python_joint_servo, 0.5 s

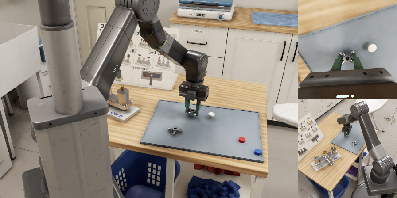R joints 65 55 72 0 52 -14, 251 -554 35, 0 0 -100, -77 -63 0, 33. Torso joints 481. Base. Camera -660 67 737, 78 -36 -51, -42 -91 0
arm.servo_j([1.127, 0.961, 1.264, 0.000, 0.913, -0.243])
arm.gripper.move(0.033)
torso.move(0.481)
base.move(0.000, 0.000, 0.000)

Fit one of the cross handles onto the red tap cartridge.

arm.servo_j([0.964, 0.795, 1.367, -0.002, 0.976, -0.223])
arm.gripper.move(0.018)
